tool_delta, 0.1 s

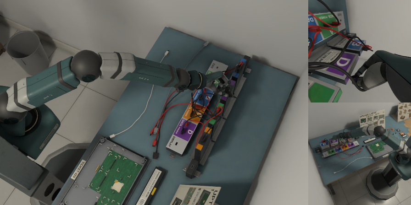R 199 1258 662, 64 65 -42, 55 -1 83, 0, tips 14 37 124, 16 55 126, 7 44 67. Base. Camera 1431, -7 89 45, 100 7 0

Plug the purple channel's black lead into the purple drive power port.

R502500499t502507498i501493498m500500500 B500500500
